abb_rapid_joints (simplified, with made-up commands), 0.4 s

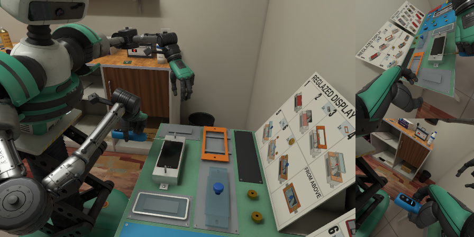R joints 61 43 -57 128 85 -75 -14, 325 -3 41, -16 0 -99, -1 100 0, 26, tips 15 27 124, 23 69 125, 6 69 125, -11 33 86, -21 39 94. L joints 90 74 -70 123 89 -61 3, 481 184 122, 1 0 -100, -70 71 -1, 42, tips 15 -18 124, 24 -75 125, 6 -76 125, -10 -40 66, -21 -39 60. Torso joints 170. Base. Camera 595 -656 513, -12 85 -51, 99 15 1
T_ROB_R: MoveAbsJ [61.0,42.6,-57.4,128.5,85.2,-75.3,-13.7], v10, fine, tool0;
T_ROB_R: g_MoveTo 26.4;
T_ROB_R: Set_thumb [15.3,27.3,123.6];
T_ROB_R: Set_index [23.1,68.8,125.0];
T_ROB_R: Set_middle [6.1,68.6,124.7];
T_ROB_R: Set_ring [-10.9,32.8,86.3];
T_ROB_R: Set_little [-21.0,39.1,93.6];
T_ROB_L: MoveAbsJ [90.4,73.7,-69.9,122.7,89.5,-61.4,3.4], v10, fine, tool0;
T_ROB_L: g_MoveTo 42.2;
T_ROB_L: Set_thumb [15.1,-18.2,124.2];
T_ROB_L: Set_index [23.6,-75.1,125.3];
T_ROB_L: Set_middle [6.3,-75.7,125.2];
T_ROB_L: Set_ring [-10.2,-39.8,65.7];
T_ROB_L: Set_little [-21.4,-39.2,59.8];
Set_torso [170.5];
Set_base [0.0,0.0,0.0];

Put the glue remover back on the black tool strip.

T_ROB_R: MoveAbsJ [61.3,46.9,-52.8,130.5,91.7,-77.3,-14.8], v100, fine, tool0;
T_ROB_R: g_MoveTo 11.3;
T_ROB_R: Set_thumb [18.2,53.1,114.5];
T_ROB_R: Set_index [22.2,55.5,121.4];
T_ROB_R: Set_middle [5.9,56.1,120.5];
T_ROB_R: Set_ring [-9.9,36.2,90.9];
T_ROB_R: Set_little [-19.8,39.2,93.5];
T_ROB_L: MoveAbsJ [90.4,73.6,-69.9,122.7,89.4,-61.5,3.4], v10, fine, tool0;
T_ROB_L: g_MoveTo 42.7;
T_ROB_L: Set_thumb [15.1,-18.9,124.1];
T_ROB_L: Set_middle [6.3,-75.8,125.1];
T_ROB_L: Set_ring [-10.2,-39.8,65.6];
T_ROB_L: Set_little [-20.5,-38.5,59.4];
Set_base [0.0,-0.1,0.0];
